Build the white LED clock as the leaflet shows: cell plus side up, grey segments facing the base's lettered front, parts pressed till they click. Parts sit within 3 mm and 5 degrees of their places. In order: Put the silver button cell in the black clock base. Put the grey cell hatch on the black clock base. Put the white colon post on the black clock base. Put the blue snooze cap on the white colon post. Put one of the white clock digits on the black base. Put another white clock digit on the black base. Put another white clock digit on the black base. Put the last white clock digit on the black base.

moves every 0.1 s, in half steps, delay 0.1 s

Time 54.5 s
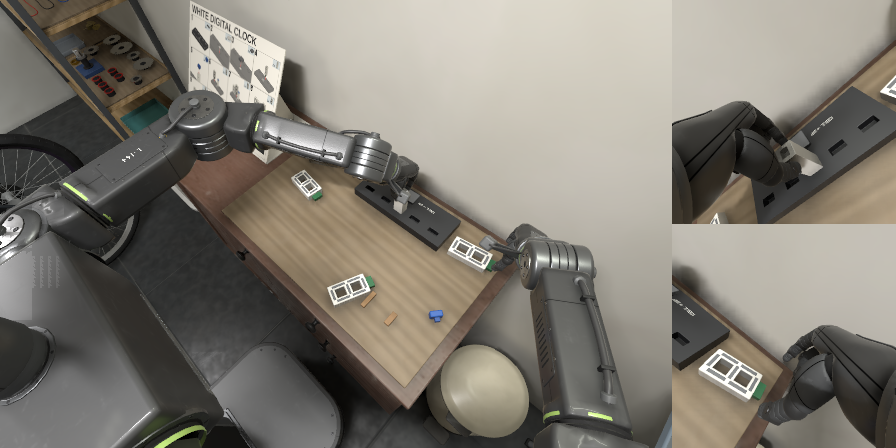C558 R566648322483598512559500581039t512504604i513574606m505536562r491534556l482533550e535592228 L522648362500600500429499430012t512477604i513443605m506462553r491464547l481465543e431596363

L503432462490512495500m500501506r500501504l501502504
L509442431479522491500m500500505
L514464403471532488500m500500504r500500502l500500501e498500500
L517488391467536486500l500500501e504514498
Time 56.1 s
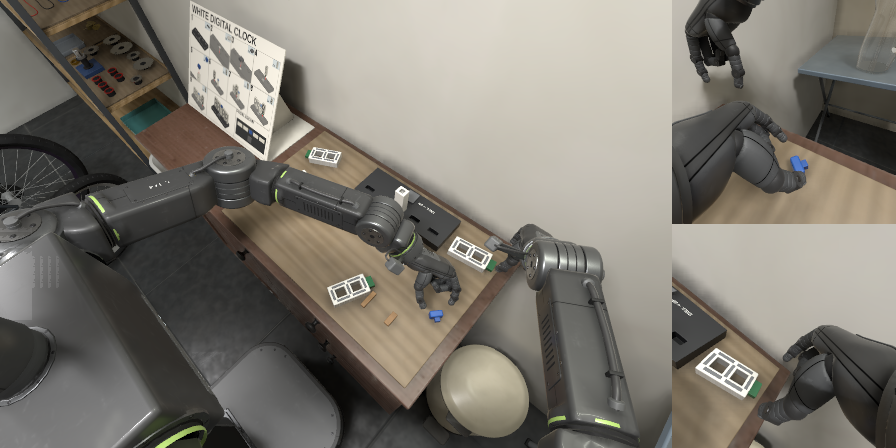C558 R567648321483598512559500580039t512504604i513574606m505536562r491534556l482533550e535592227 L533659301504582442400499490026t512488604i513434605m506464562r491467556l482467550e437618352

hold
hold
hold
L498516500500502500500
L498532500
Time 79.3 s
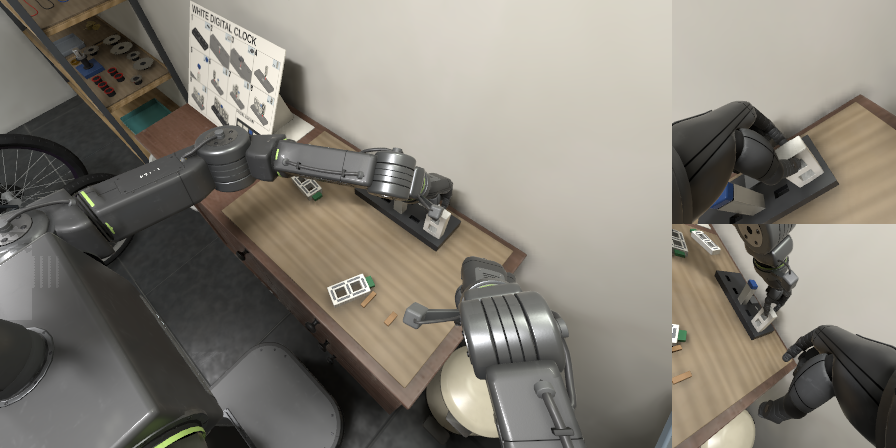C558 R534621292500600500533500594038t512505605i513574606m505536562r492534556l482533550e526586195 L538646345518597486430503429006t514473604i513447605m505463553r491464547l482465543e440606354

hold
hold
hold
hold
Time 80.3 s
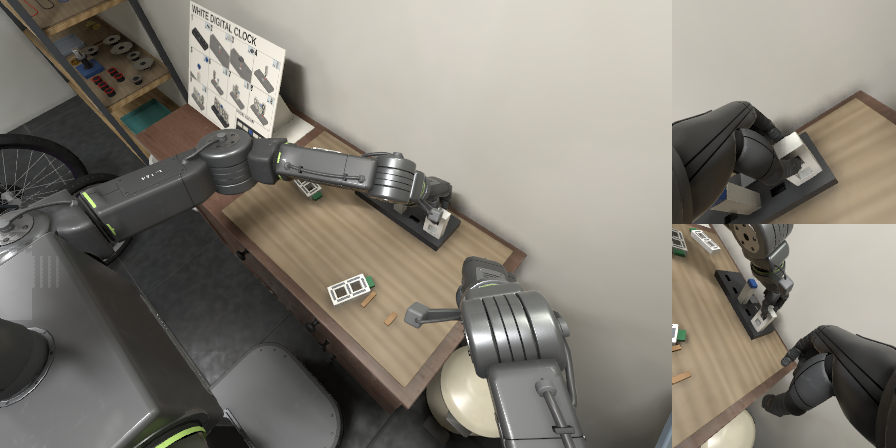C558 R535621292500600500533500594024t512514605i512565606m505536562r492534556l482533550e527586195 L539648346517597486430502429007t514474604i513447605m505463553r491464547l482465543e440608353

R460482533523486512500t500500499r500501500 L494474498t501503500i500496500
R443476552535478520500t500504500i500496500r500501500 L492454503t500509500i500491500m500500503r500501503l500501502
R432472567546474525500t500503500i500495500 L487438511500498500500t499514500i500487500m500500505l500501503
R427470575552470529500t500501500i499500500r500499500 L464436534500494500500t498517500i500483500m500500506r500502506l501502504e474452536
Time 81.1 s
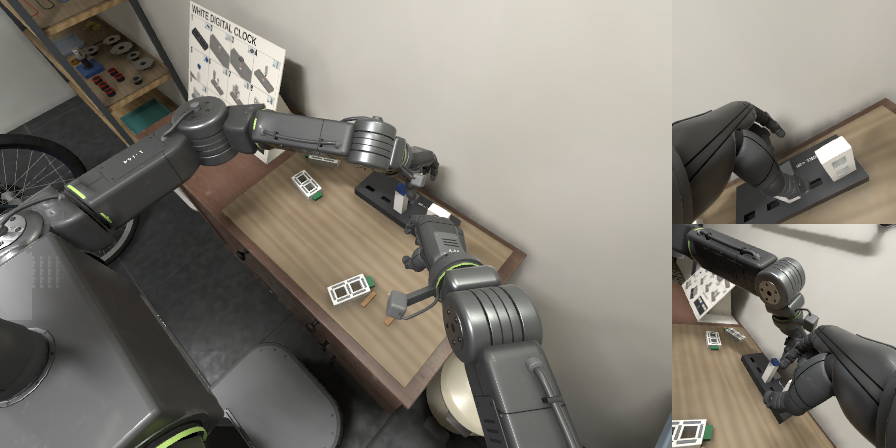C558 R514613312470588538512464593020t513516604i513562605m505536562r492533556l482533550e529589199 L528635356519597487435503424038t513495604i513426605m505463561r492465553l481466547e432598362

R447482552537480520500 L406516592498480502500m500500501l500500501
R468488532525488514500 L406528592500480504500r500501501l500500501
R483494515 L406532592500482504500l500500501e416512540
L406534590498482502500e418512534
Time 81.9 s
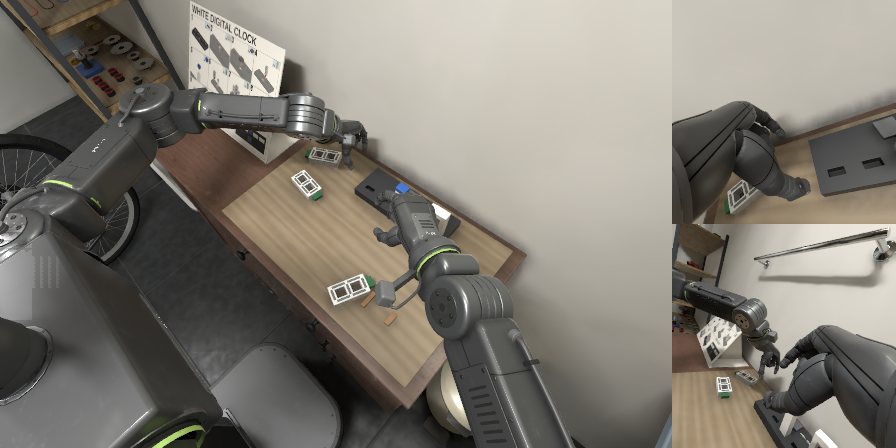C558 R506610321455574551508447584020t513516604i513562605m505536562r492533556l482533550e531593206 L496643387520598490453500412039t513496604i513425605m505463562r492466556l482467549e402599378

L414550586500482502500
L419560580500484502500
L423564575500484502500
L434558563500486502500
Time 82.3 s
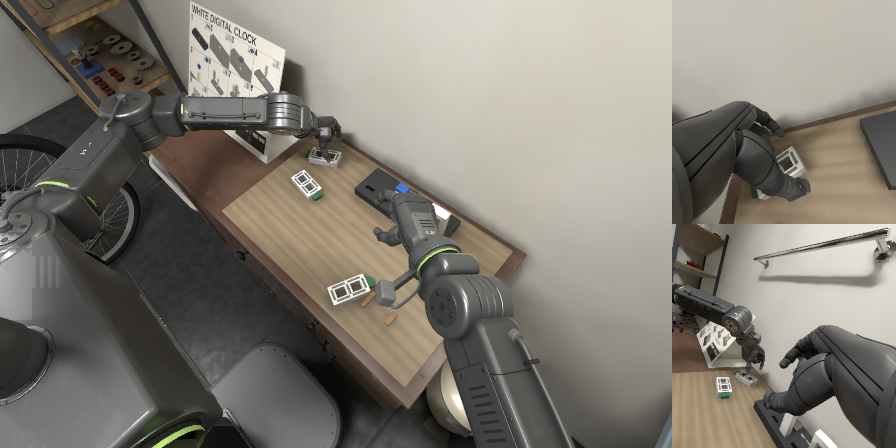C558 R506610321455574551508447584020t513516604i513562605m505536562r492533556l482533550e531593206 L482652402520598492463500407039t513496604i513425605m505463562r492466556l482468550e389603379

L447548552500490502500
L466530530
L483514513500496500500
hold
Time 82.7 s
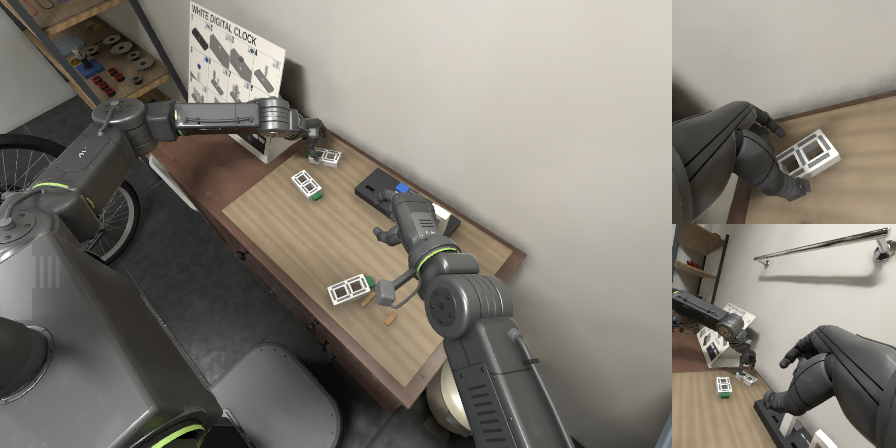C558 R506610321455574550508447584020t513516604i513562605m505536562r492533556l482533550e531593206 L474660411519598493468499405039t513496604i513425605m505463562r492466556l482468550e383606379

hold
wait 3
L502498498
hold
hold
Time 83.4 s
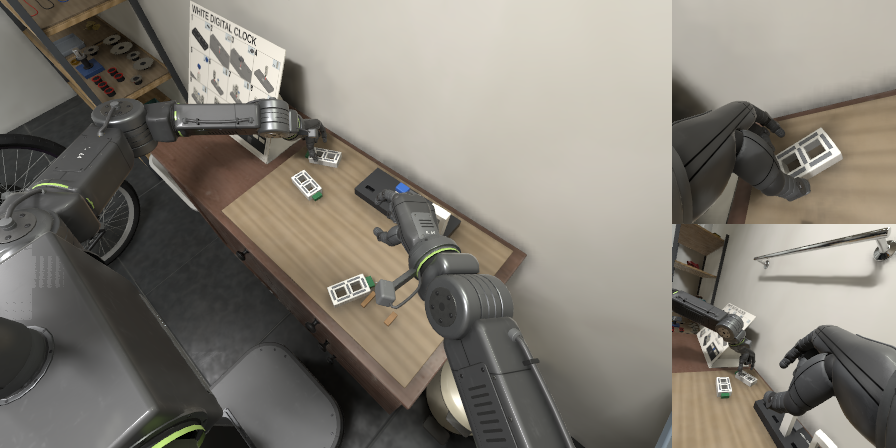C558 R506610321455574550508447584020t513516604i513562605m505536562r492533556l482533550e531593206 L473660411519598493469499405039t513496604i513425605m505463562r492466556l482468550e383607379

hold
L498516498
L498532498
L498542498
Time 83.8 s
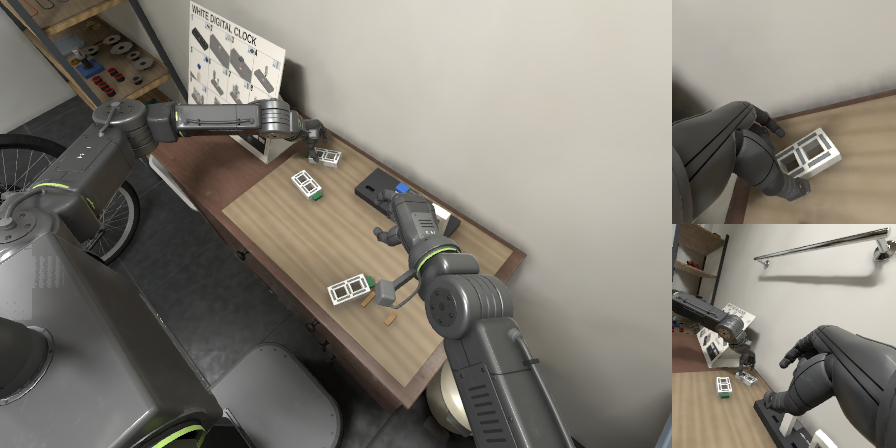C558 R506610321455574551508447584020t513516604i513562605m505536562r492533556l482533550e531593206 L474662410519598493469499405039t513496604i513425605m505463562r492466556l482468550e383607379

L500536500
L500524498
L500510498502502500500
hold
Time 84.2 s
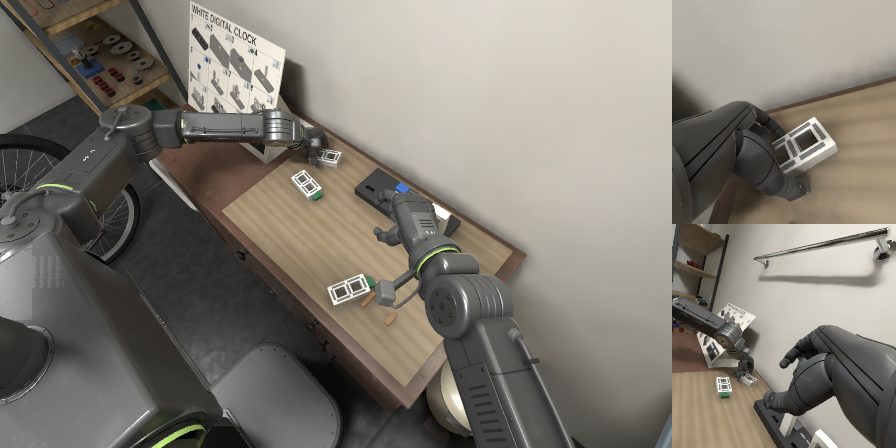C558 R506610321455574550508447584020t513516604i513562605m505536562r492533556l482533550e531593206 L474668410519598493468499405039t513496604i513425605m505463562r492466556l482468550e384610378

hold
hold
R479492519513492507500 Lt500495500i500506500
R460486539525484512500 L500498498
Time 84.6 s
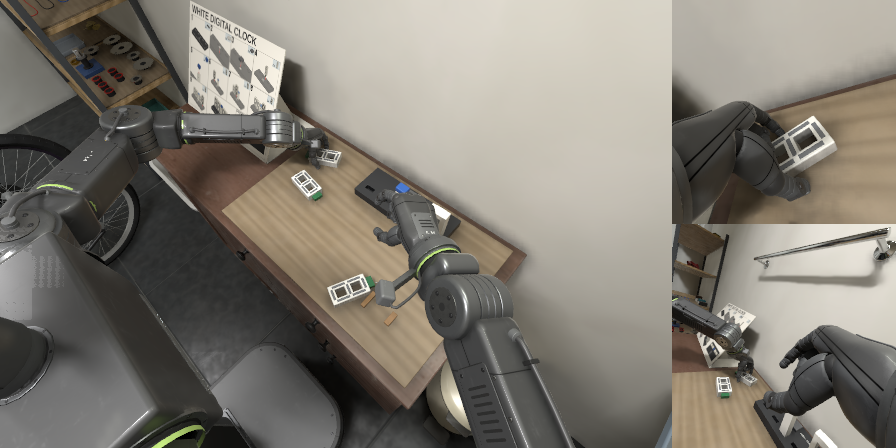C558 R506610321455574551508447584020t513516604i513562605m505536562r492533556l482533550e531593206 L474668410519598493468500405039t513496604i513426605m505463562r492466556l482468550e384610378

R449484553533478518500 Lt500495500i500506500
R451484551533480518500 L498500500t500496500i500506500
R466488534525486514500 L496498500t500496500i500505500
R483492517 L496496498t500496500i500505500
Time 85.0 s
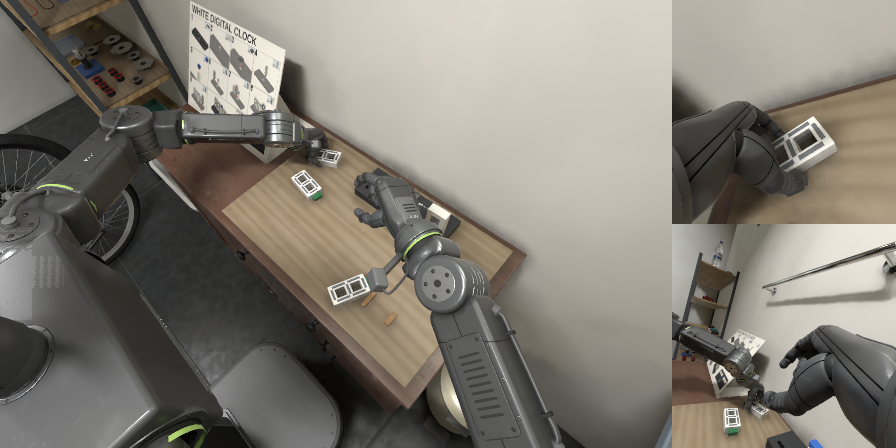C558 R498607330442560556504434575020t513516604i513562605m505536562r492533556l482533550e533603214 L474668411519598493468500405029t513490604i513434605m505463562r492466556l482468550e384610378

L498490498t500496500i500505500
L500484498t500497500i500503500
L500462498t501491499i501509499m500500498r500500498l501499498
L500440494498500500500t501484498i502515497m500500497e498470506
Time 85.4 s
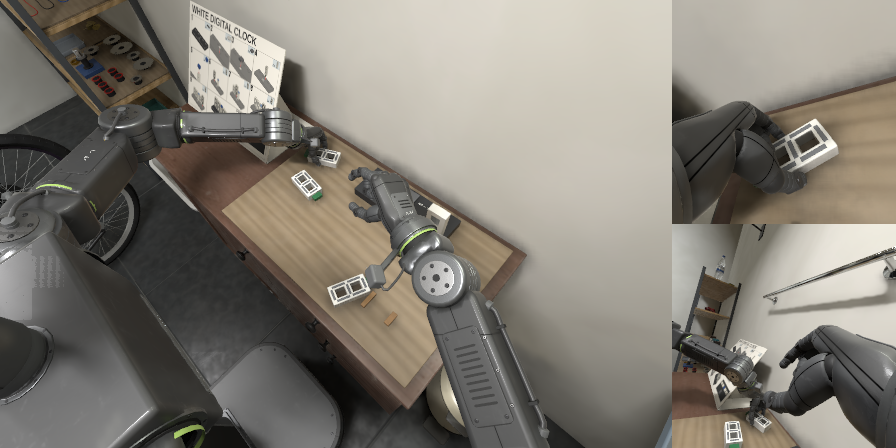C558 R496606331440556557504431572020t513516604i513562605m505536562r492533556l482533550e533608217 L474666410519598493468500405027t513489604i513436605m505463562r492466556l482468550e383610379

L502420474492506497500t501483498i502516497r500500497
L505414450482512495500t501482497i502517496m500500497l500500498
L509420425474520494500r500500498
L512428409465526492500m500500497r500500498l500500498
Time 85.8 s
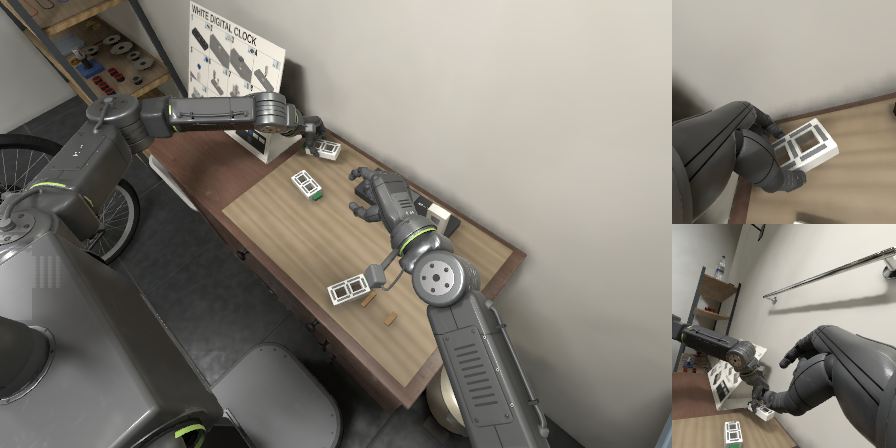C558 R496606331440556557504431572020t513516604i513562605m505536562r492533556l482533550e533609217 L474654405521597487464495407024t513487605i513437605m505463558r492466553l482467548e381605379

L515434401463528492500r500500498l500500498
L515438397461528491500
L515438395461528491500m500500498r500500498l500499498
L515438395461528491500
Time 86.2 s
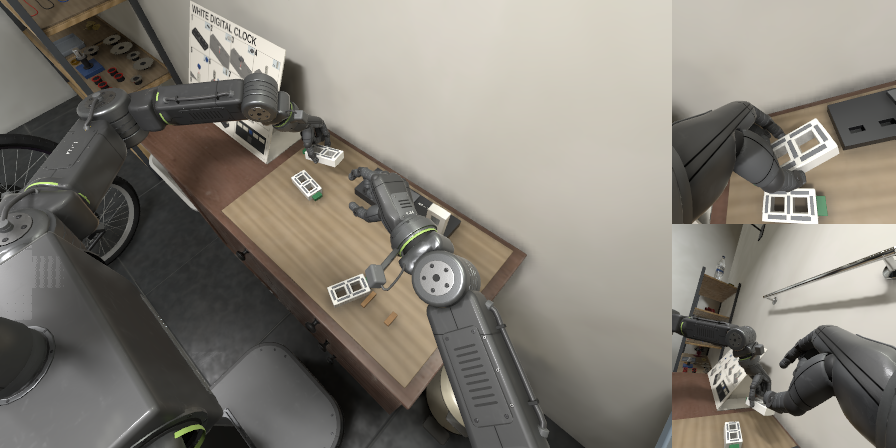C558 R496606331440556557504431572020t513516604i513562605m505536562r492533556l482533550e533609217 L477642388522591464450479416024t513487605i513437605m505463556r492466551l482467545e380601380

L515438395461530491500e514490501
L517440395461530491500m500499498r500499498l500499498e516492501
L517440395461528491500
L517440395461528491500
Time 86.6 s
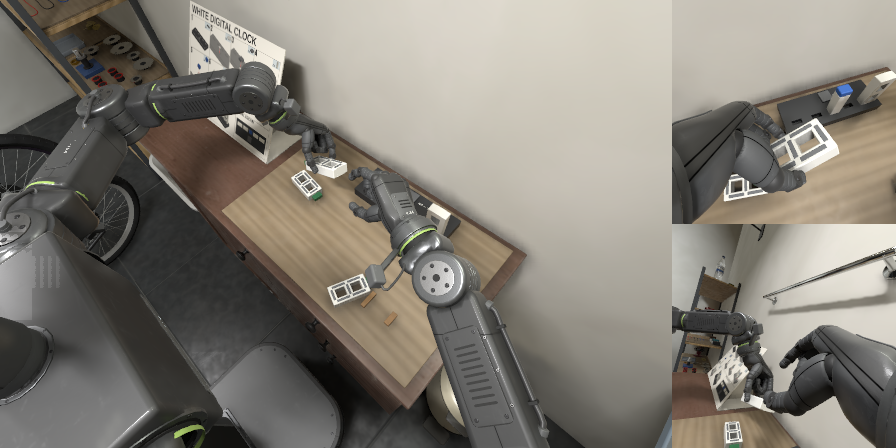C558 R496606331440556557504431572020t513516604i513562605m505536562r492533556l482533550e533609217 L480632369518579442435465432025t513487604i513437605m505463554r492466548l482465543e381600380

L515442397461528493500
L515444401463528492500t502483497r500499499
L512452413467524492500
L509460429474518494500
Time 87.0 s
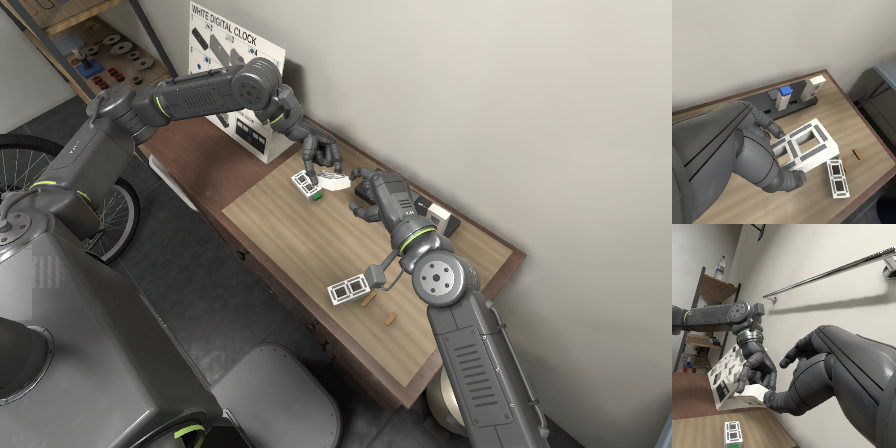C558 R496606331440556557504431572020t513516604i513562605m505536562r492533556l482533550e533609217 L483622352511564424424456452025t513487605i513437605m505462553r492465547l482465543e385600380

L505474456484512495500
hold
hold
L500498498498500500500
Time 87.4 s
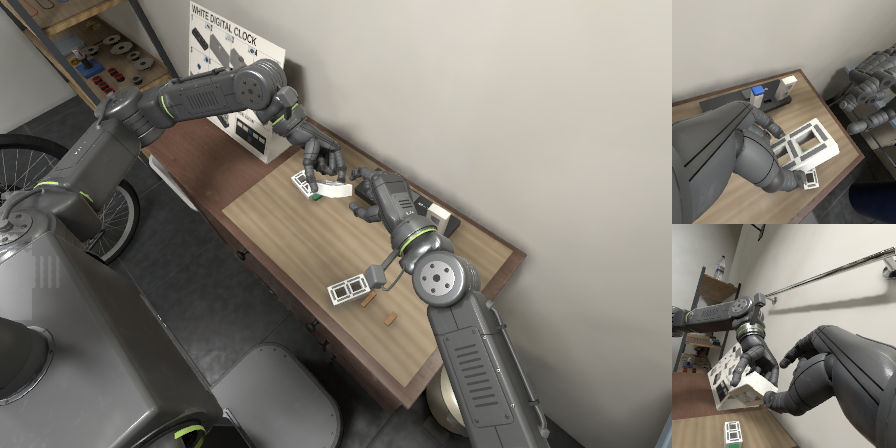C558 R496606331440556557504431572020t513516604i513562605m505536562r492533556l482533550e533608217 L484617344507557418420454461025t513487605i513437605m505462553r492464547l482465543e389601380

hold
R496500500502502500500
R486512507504504502500
R475524516508506503500
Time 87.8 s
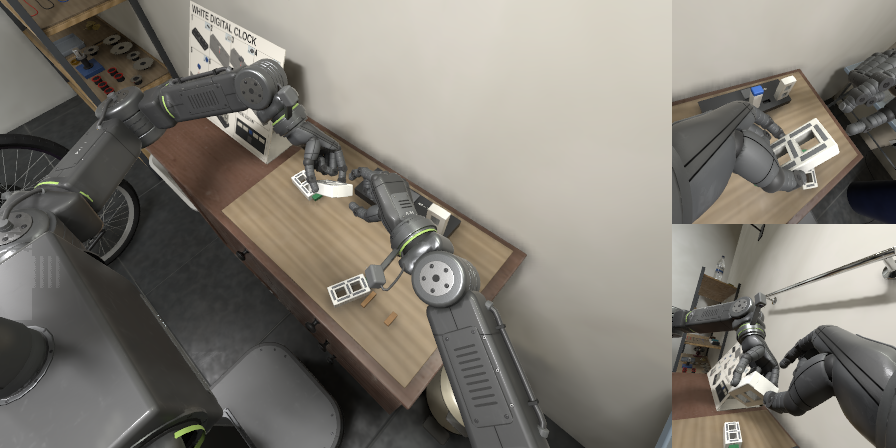C558 R496606331440556558505431572020t513516604i513562605m505536562r492533556l482533550e533609217 L484617344507556418420454462025t513487605i513437605m505462553r492464547l482465543e389601380

R467528522508506503500
R469526522
R479516515
hold
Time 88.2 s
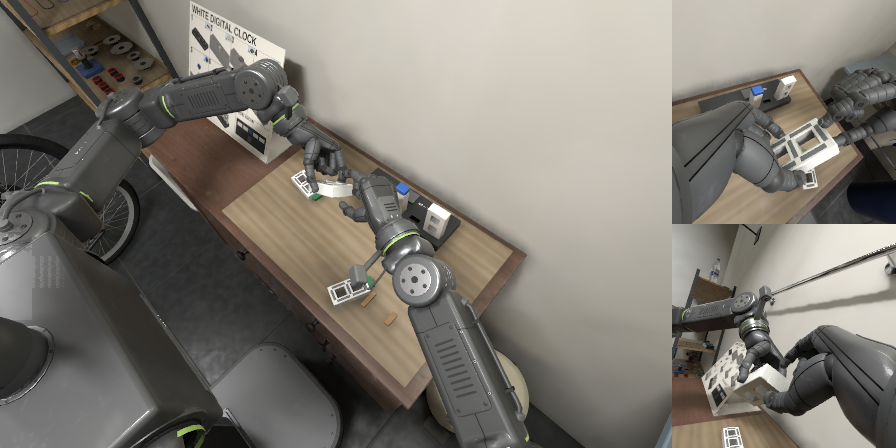C558 R492611335441552562508428569020t513516604i513562605m505536562r492533556l482533550e532612220 L484617344507556418420454462025t513487605i513437605m505462553r492464547l482465543e389601380

hold
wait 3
R500500498
hold
hold
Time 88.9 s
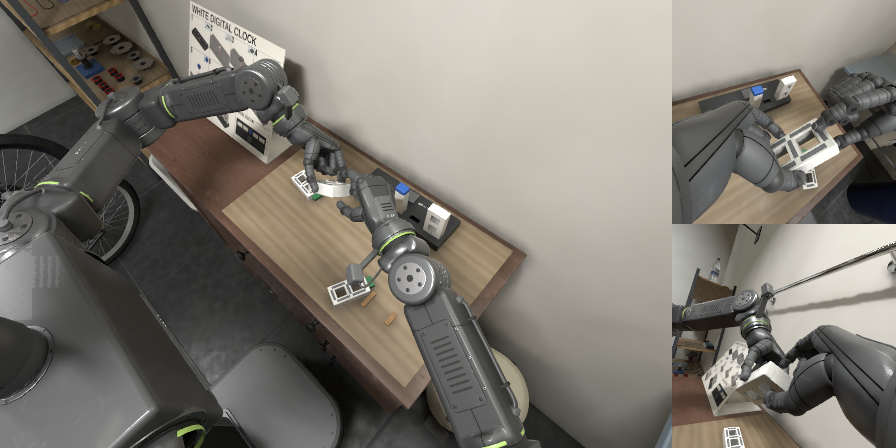C558 R491611336441552562508428569020t513516604i513562605m505536562r492533556l482533550e532613221 L484617344507556418420454462025t513487605i513437605m505462553r492464547l482465543e389602380

hold
R500498500t500502500i500497500
R500500500t500504500i500495500 L500500500
R502500500i500495500
Rt500504500i500495500 L502502500
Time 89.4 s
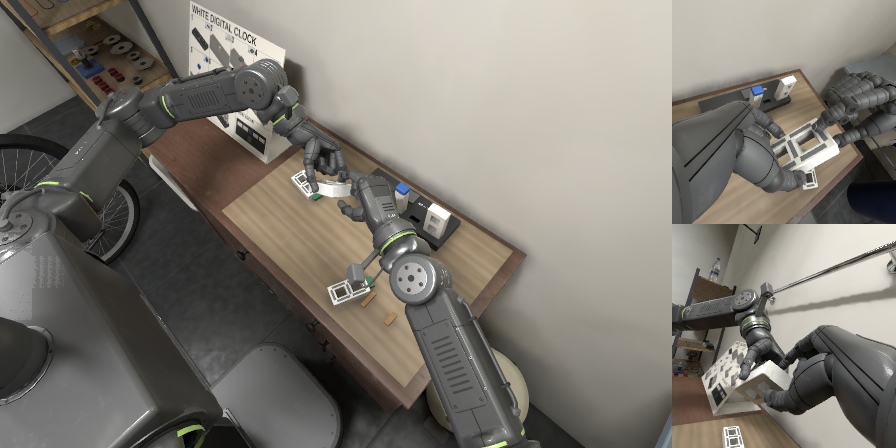C558 R492612336441552562508428569016t513519604i513559605m505536562r492533556l482533550e532613221 L484617344507556418420454462025t513487605i513437605m505462553r492464547l482465543e389602380

R500500500i500495500
R500500500t500503500i500495500 Lt503484497i501516497r499499500
Rt499503500i500495500 L500500500
Rt499503500i500494500
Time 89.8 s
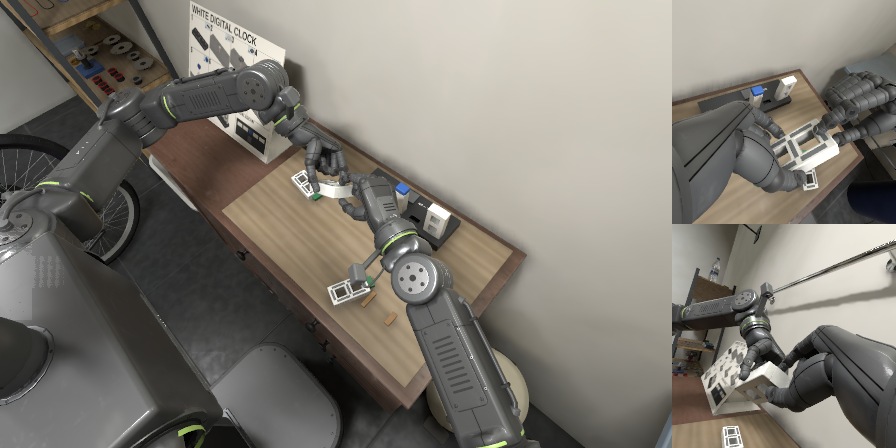C558 R492612336441552562508428569010t513522604i513554606m505536562r492533556l482533550e532614221 L485618345507556418420454462025t514487605i513437605m505462553r491464547l482465543e389602380

Rt500499500i500498499
Rt501505499i501493498r500500499 L498498498
Rt502511497i502489496m500500498r500500498l501500498
Rt502516496i503486495m500500497r500500497 Lt500488498i501512498
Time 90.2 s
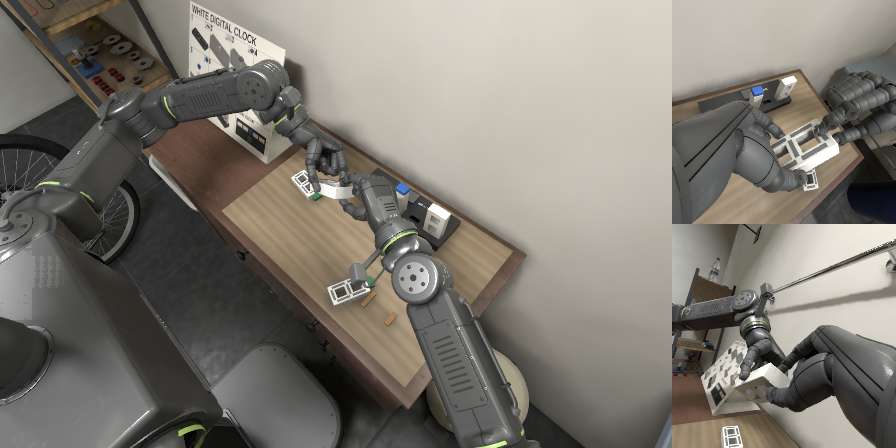C558 R492612336441552562508428569009t513522604i513551605m505536562r492533555l482533550e532614221 L485618345507556418420454462025t514487605i513437605m505462553r491464547l482465543e390602380

Ri502487495 L498498500t500496500i500504500
Rt501515496i502486495m500500497r500500498l500500498 Lt500501500i500499500
Rm500500497r500500498 L498498502i500499500
Rr500500498l500500498 L498496502t500502500i500498500
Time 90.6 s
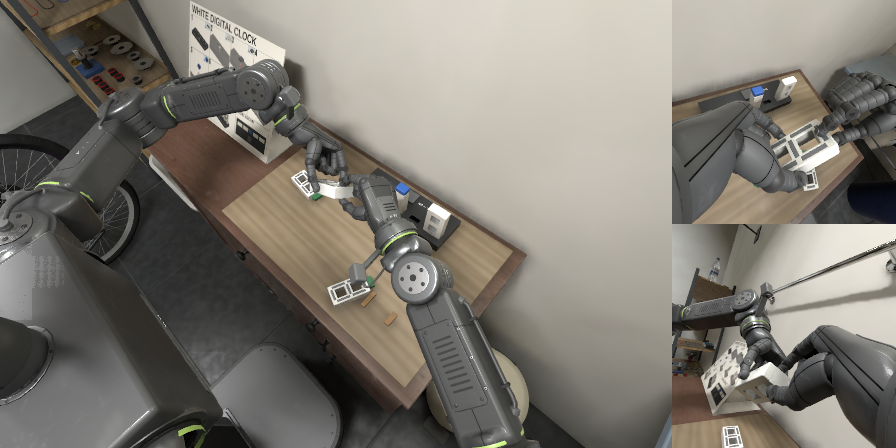C558 R492612336441552562508428569008t513523604i513551605m506536558r492533552l482533547e532614221 L485618345507556418420454462027t514489605i513435606m505462553r491464547l482465543e390602380

Rm500500497r500500498l500501498 L498492506t500502500i500498500
L497488514t500505500i500494500m500500501r500501501l500500501
Rm500500498r500500498l500501498 L496476532502500498500t499506500i500492500m500501505r500500503
L493468547t499504500m500502506r500501504l501502504
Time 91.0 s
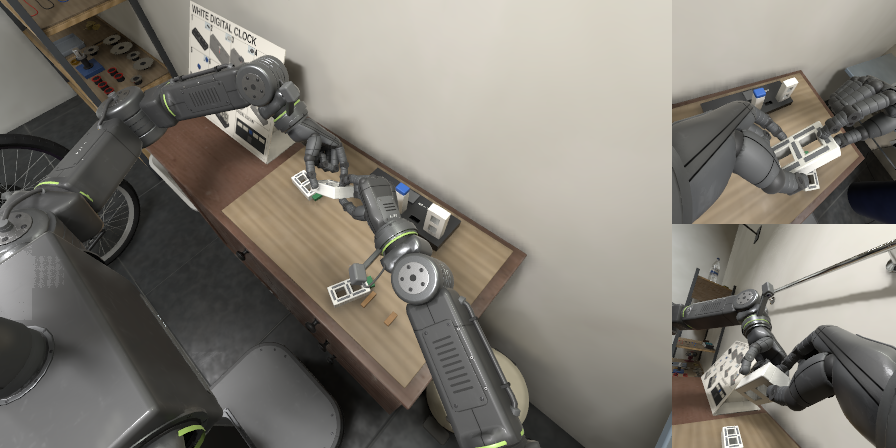C558 R492612336441552562508428569008t513524604i513551605m506537555r492533550l482534545e532614221 L485616347507556418420454462033t514492605i513431606m505462554r491464548l481465543e390601380

Rm500501498r500501498 L495472540502500498500m500501506r501503504l501503504
Re494522504 Lm500500505r500502504l501502504
Re488540505 Lr500501504l500500503
Re482554507
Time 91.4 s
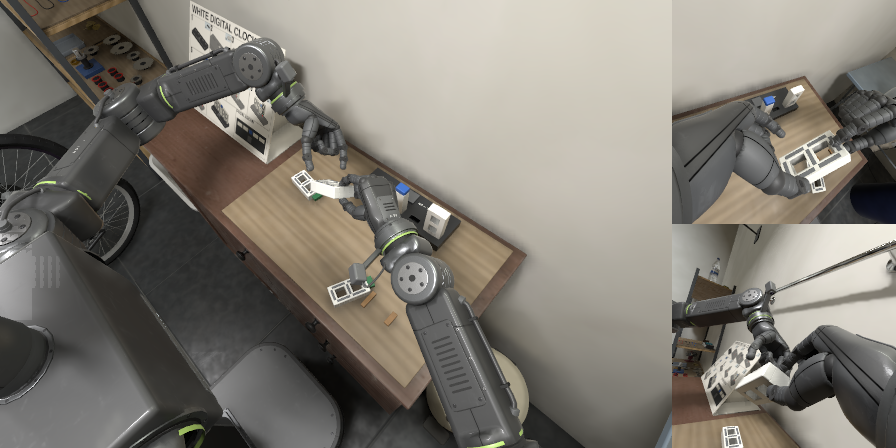C558 R492612336441552562508428569008t513524604i513551605m506538553r492534548l482534544e532614221 L484613353508557418420455461038t513495605i513426606m505464561r492467553l482468547e389600380

R500500500r499501499l500501499e483552509 L498498498502500498500l500500502
R508506503490508497500e496510504 L497502508517500487500r500500501e484494503
R516514507478518493500e514458501 L497506520534498472500
R529520510463530488500e522430503 L496514526547498459500
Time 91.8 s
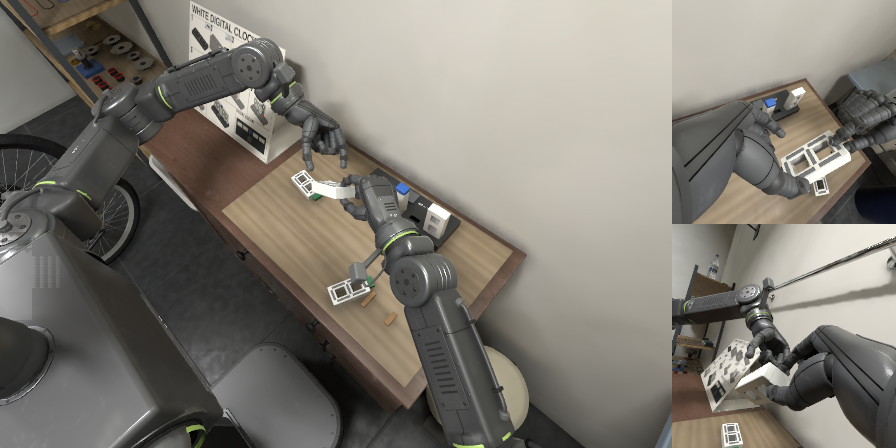C558 R493613337443555561509430571008t513524604i513551605m506538553r491535547l482535543e529621222 L484613354510561421418460459038t513495605i513426606m505463562r491466555l482467550e388600380

R537526514455536487500e517448515 L496520524553498454500
R547528517451544485500e510472529 L495524522555498452500
R551530521449546485500 L495524520555496452500
R551530521447548484500 L495526520553496452500
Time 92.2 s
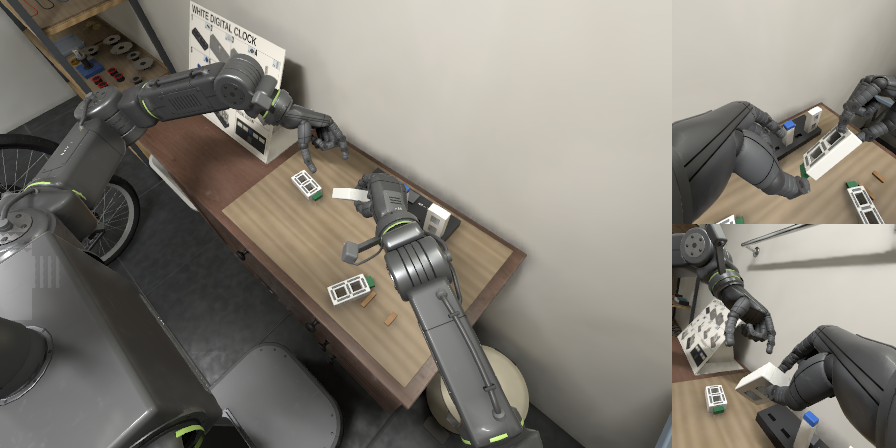C558 R500619339460574554520450584008t513524604i513551605m506538553r491535547l482535543e532613224 L485617359530577443413497451038t513495605i513426606m505463562r491466555l482467550e379601380

R549530521447546484500 L495526518553498454500
R547532521445546484500 L495526518553498454500
R547532521445544484500e500458588 L497526516551498456500
R546534521445544484500e498442588 L497524514545498461500
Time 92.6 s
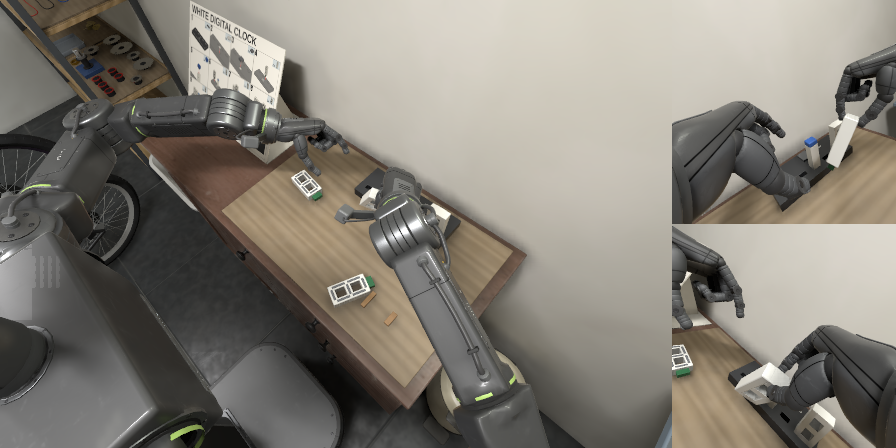C558 R509625342479591536540474588008t513524604i513551605m506538553r491535547l482535543e533609234 L485622364552580470418536455038t513495605i513426606m505463562r491466555l482467550e370605378

R546534521445544482500e492424593 L497520510536498468500
R546538521445542484500e484414597 L498512506525500478500
R547540521449540483500t502515495r500501500e474418596 L498506502
R542544521461530487500e475440576
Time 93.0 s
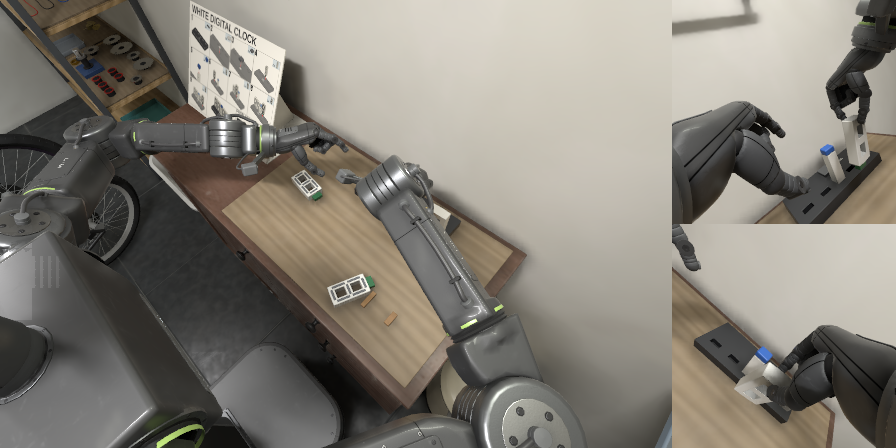C558 R518632346494599508561497579008t513524604i513551605m506538553r491535547l482535543e532598250 L485625366566574486427558465038t513495605i513426606m505463562r491466555l482467550e365613376

R535546520477518491500e480466553
R521536513490508497500e486484533
R508522505496502498500
hold
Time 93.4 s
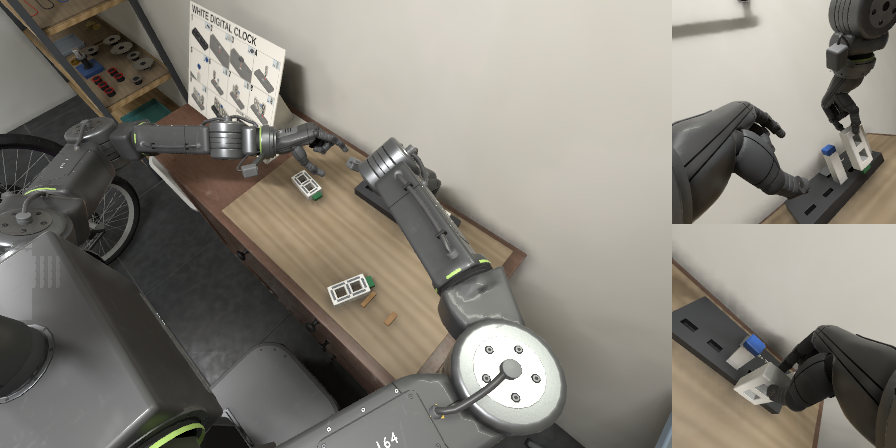C558 R524639349499600495569505572008t513524604i513551605m506538553r491536547l482535543e529590260 L485625366566574487427559465038t513495605i513426606m505463562r491466555l482467550e365614375

hold
hold
R509502509504500498500e497496508
R519504519506500496500e493486515
R528504528
